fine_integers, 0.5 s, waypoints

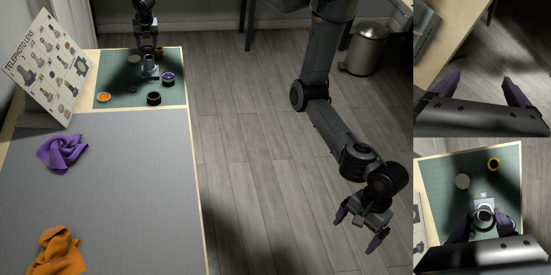R 293 -430 141, -7 -19 -98, -94 33 0, 53. L 152 622 127, 12 4 -99, 12 -99 -3, 94. Base. Camera 773 876 1008, -36 -60 -71, -87 49 4
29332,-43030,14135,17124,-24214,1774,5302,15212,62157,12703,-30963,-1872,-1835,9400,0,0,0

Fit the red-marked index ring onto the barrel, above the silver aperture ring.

28688,-42709,11619,13748,-26108,1412,4305,15233,62159,12723,-30964,-1873,-1840,9400,-1,-13,0
